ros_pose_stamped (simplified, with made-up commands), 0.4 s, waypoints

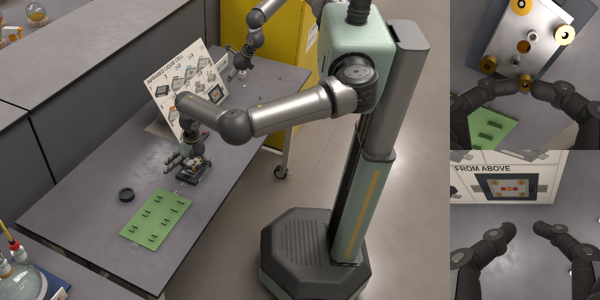R 452 -374 142, 42 -16 -89, -36 -93 0, 17, tips 0 -18 145, 23 103 129, 0 16 146, -23 102 130. L 561 130 51, -1 0 -100, -100 -9 1, 10, tips 0 14 129, 23 -102 129, 0 -13 131, -23 -103 129. Base. Camera 368 1210 1146, 5 -74 -67, -100 -7 0
right_pose: {position: {x: 0.4519, y: -0.3740, z: 0.1422}, orientation: {x: 0.957, y: -0.177, z: 0.226, w: 0.040}}
right_gripper: {position: 0.0169}
right_thumb: {thumb_x: 0.0000, thumb_y: -0.0184, thumb_z: 0.1449}
right_index: {index_x: 0.0230, index_y: 0.1026, index_z: 0.1291}
right_middle: {middle_x: 0.0000, middle_y: 0.0162, middle_z: 0.1464}
right_ring: {ring_x: -0.0230, ring_y: 0.1021, ring_z: 0.1295}
left_pose: {position: {x: 0.5614, y: 0.1302, z: 0.0513}, orientation: {x: 0.737, y: -0.676, z: -0.003, w: 0.002}}
left_gripper: {position: 0.0098}
left_thumb: {thumb_x: 0.0000, thumb_y: 0.0144, thumb_z: 0.1291}
left_index: {index_x: 0.0230, index_y: -0.1023, index_z: 0.1290}
left_middle: {middle_x: 0.0000, middle_y: -0.0131, middle_z: 0.1313}
left_ring: {ring_x: -0.0230, ring_y: -0.1028, ring_z: 0.1290}
base: {forward: 0.0000, left: 0.0000, turn_left: 0.000}

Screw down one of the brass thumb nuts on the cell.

right_pose: {position: {x: 0.4520, y: -0.3741, z: 0.1421}, orientation: {x: 0.957, y: -0.177, z: 0.226, w: 0.040}}
right_gripper: {position: 0.0170}
right_thumb: {thumb_x: 0.0000, thumb_y: -0.0188, thumb_z: 0.1447}
right_index: {index_x: 0.0230, index_y: 0.1025, index_z: 0.1291}
right_middle: {middle_x: 0.0000, middle_y: 0.0160, middle_z: 0.1464}
right_ring: {ring_x: -0.0230, ring_y: 0.1020, ring_z: 0.1296}
left_pose: {position: {x: 0.5616, y: 0.1304, z: 0.0504}, orientation: {x: 0.363, y: -0.932, z: -0.001, w: 0.003}}
left_gripper: {position: 0.0000}
left_thumb: {thumb_x: 0.0000, thumb_y: 0.0129, thumb_z: 0.1275}
left_index: {index_x: 0.0230, index_y: -0.0947, index_z: 0.1357}
left_middle: {middle_x: 0.0000, middle_y: -0.0081, middle_z: 0.1284}
left_ring: {ring_x: -0.0230, ring_y: -0.0943, ring_z: 0.1353}
base: {forward: 0.0001, left: 0.0001, turn_left: 0.000}
